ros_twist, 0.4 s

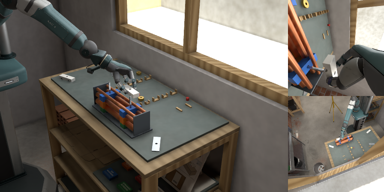R 592 469 192, 69 -5 -72, 7 100 0, 14, tips 15 27 124, 16 67 125, 6 45 63. Base. Camera 1658 -254 853, -71 53 -47, 60 80 -1

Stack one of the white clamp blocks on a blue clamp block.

twist: {linear: {x: 0.002, y: -0.002, z: -0.031}, angular: {x: 0.02, y: 0.01, z: -0.03}}
gripper: {position: 0.000}
thumb: {thumb_x: 0.000, thumb_y: 0.000, thumb_z: 0.000}
index: {index_x: 0.000, index_y: 0.000, index_z: 0.000}
middle: {middle_x: 0.000, middle_y: 0.000, middle_z: 0.000}
cmd_vel: {linear: {x: 0.000, y: 0.000}, angular: {z: 0.000}}
